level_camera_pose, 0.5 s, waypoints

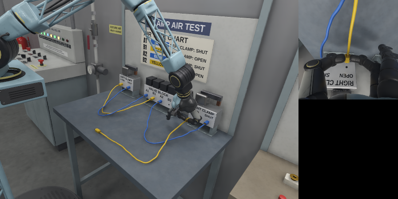R 216 504 830, 25 93 27, -73 0 68, 9, tips 0 -20 157, 30 96 176, 0 13 160, -30 94 177. Camera 577, 2 43 90, 100 -5 0
R554626457525593527427500568009t500500500i500500500m500500500r500500500

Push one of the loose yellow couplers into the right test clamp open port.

R558625462527592529425501566000t500507497i500496501m500487494r500499500
